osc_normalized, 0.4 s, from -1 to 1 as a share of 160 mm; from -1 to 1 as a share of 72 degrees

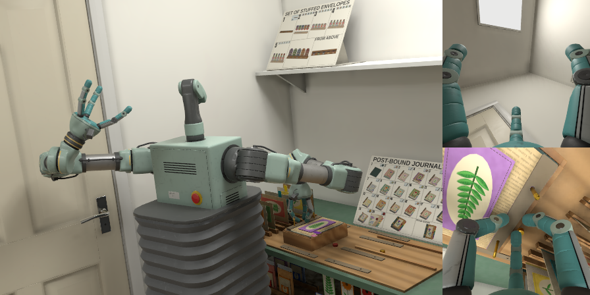R 455 -118 84, 1 0 -100, 23 97 0, 23, tips 0 -21 146, 16 10 146, -17 10 145. L -262 79 680, 53 -39 75, 43 -64 -64, 142, tips 0 82 147, 71 -41 147, -71 -41 147. Base. Camera -1237 -1199 756, 74 64 -17, 64 -76 -11

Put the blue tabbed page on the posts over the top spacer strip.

[-0.001, 0.004, 0.039, 0.000, 0.000, 0.000, 0.56, 0.000, 0.000, 0.000, 0.000, 0.000, 0.000, 0.000, 0.000, 0.000, 0.000, 0.000, 0.000, 0.000, 0.000, 0.000, -1.00, 0.000, 0.000, 0.000, 0.000, 0.000, 0.000, 0.000, 0.000, 0.000, 0.000, 0.000, 0.000]
